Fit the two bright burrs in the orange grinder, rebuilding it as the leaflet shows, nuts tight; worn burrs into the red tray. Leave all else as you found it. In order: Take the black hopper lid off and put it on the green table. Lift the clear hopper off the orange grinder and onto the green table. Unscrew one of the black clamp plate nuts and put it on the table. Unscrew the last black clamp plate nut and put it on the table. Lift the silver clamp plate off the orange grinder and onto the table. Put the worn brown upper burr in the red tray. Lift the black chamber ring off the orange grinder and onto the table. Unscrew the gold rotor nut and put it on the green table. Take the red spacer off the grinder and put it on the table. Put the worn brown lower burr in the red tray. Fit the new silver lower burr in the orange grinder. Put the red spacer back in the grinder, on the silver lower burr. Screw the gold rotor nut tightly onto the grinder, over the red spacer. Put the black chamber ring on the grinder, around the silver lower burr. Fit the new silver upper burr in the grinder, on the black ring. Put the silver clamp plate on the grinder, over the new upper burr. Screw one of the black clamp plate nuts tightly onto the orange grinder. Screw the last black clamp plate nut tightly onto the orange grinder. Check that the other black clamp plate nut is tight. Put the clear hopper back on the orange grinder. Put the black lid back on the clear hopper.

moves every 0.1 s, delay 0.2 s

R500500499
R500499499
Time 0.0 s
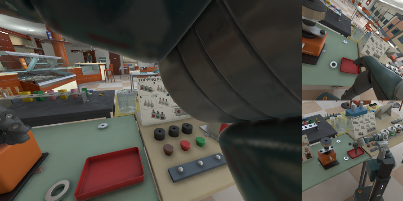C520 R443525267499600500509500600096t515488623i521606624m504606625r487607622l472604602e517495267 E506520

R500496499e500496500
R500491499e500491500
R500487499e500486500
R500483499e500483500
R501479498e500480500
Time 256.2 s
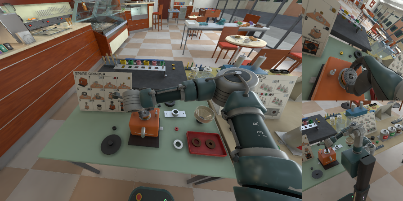C546 R493615339500600500544500590049t515514624i524577625m506577625r490543556l478542551e562548310 E506546

R499504499
hold
R499499499
hold
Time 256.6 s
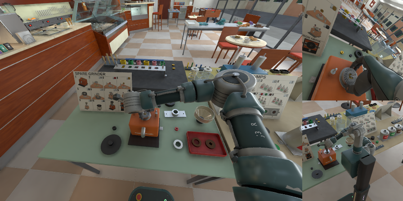C546 R493616339500600500544500590049t514514624i524577625m506577625r490543556l478542551e562549310 E506546

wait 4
R499499499500501500500t502520497i499489499m500491498
R499500499t501509499i500495499m500496499
Rt500499500i500501500m500501500
R499499499500499500500
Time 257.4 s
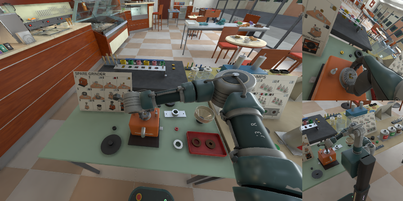C546 R493616339500600500544500590049t515514624i524578626m506577625r490543556l478542551e562549310 E506546

R499496499t500499500i500502500m500502500
R499492499t500498500i500502500m500502500
R499489499t500496500i500504500m500504500
R499489499t500492500i500509500m500509500r500498504l500498504
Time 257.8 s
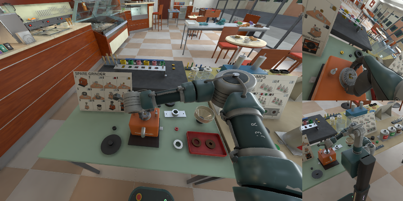C546 R493615339500600500544500590053t515511625i524580625m506579625r490543556l478542551e562548310 E506546

R499493499m500509500r500499503l500499503
Rt500496500r500498507l501498506
Rr500499504l500500503
Rl500500503
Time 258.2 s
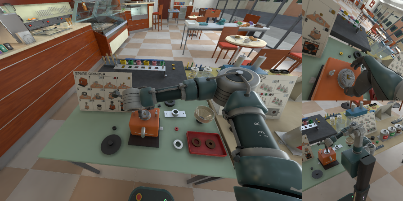C546 R493612339500600500544500590069t514504625i524588625m506588625r490541559l478541554e562547310 E506546

Rr500500502l500500502
Rr500500502
Ri499501500m500499500
Rt500496500i497506500m499487497
Rt501491500i495511500m498466481r500500501
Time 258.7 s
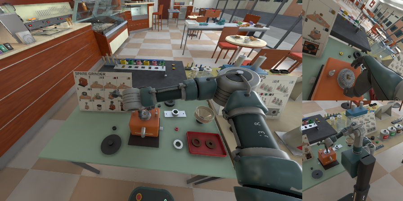C546 R493612339500600500544500590070t514504625i524589625m506589625r490540564l478540558e562547310 E506546

Rt501486499i493514499m499459463l500500501
Rt501488498i494511498m501468458r500500502
Rm501486471
Rt500497499m501496487l501499501
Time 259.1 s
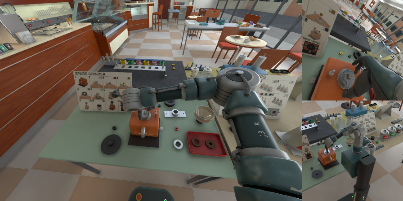C546 R493612339500600500544500590069t515493624i518603625m505551599r490540565l478540559e562547310 E506546

Rm500499494
Rm500500495
hold
hold
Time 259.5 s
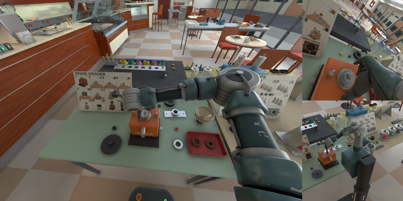C546 R493612339500600500544500590071t515488623i515604624m506543577r490540566l479539560e562547310 E506546

R506493498500499500500t500506502i500498501
R515487498500498500500t500513501i500493501
R530484497501495500500t500515500i500488501
R540487496500493500500t500512498i500487498e544490482
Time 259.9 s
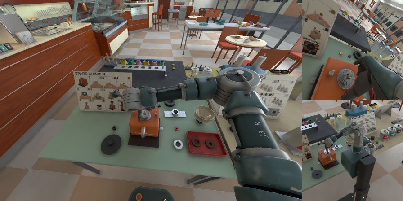C546 R495610339500600500543500590068t515490624i515603625m506543574r490540566l479539560e566546308 E506546

R544494496500492500500t500509493i500489492e550492477
R541504496500491500500t500511487i500488485e545500476
R536519497500491500500t501510485i501489485e540509477
R533531497500492500500t501510489i501490490
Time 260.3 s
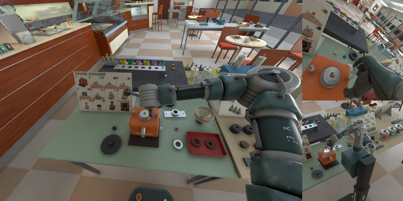C546 R508607338500600500535500594045t515505622i516588623m506543574r490540566l479539560e580543303 E506546

R531539497500493500500t499501498i499499499
R530541497500493500500t499504499i500497499m500500498r500500498l500500498
R530542497500493500500t500501498i500497499m501500500r499500500l500500499
R530542496500494500500i501498498l500500501
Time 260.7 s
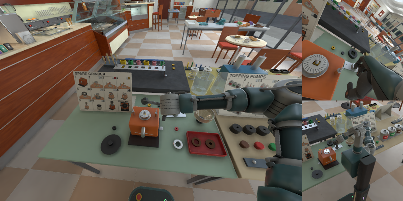C546 R524619337500600500523500597028t516516609i516576610m506543574r490540566l479539560e598551291 E506546

R530542496500494500500t501501498i500499499m500500501r500500501l500500501e521515478
R529541497501495500500t500502499i500497499
R526537498501496500500t500506499i501493498m500500498r500500498l500500498
R521532497500497500500t500501500i500499500m500501500r500500499l501500500
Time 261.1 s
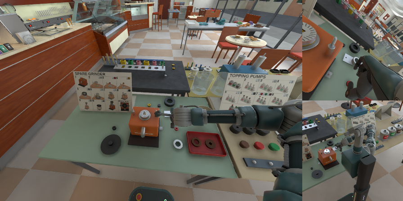C546 R537637336500600500514500599025t516519606i516574608m506543574r490540566l479539560e606558283 E506546

R514524498500498500500t501500501i500502501m500500501r500500501l500500501
R508516499t500499501r500500501l500500501
R504508499
hold
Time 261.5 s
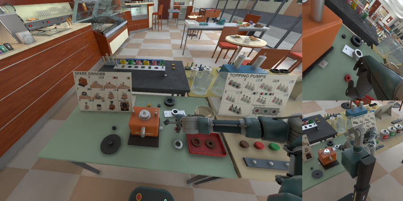C546 R545649335500600500510500600022t517521606i517572608m506544574r490540566l479539560e609563278 E506546

hold
hold
R499500500
R499503500500499500500
R499505500e498500502
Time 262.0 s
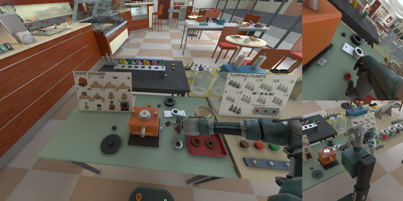C546 R546650335500600500510500600022t516521607i517573608m506543575r490540566l478539560e610563278 E506546

R499505499
R498504499
R499505499
R499505499
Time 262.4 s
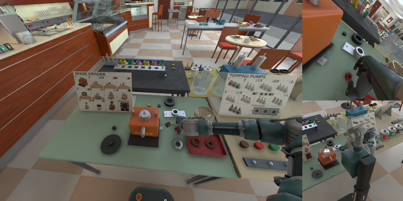C546 R546653335500600500509500600022t516521607i517573608m506543575r490540566l478539560e609564279 E506546

R499505500
R499504500
R499504500
R499505499
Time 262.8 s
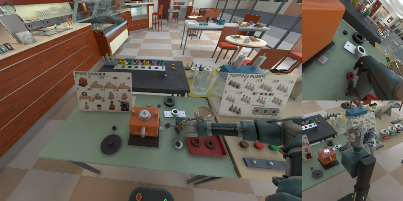C546 R546655335500600500509500600022t516521607i517573608m506543575r490540566l478539560e608566279 E506546

R499505499
R499505499
R499505499
R499505499
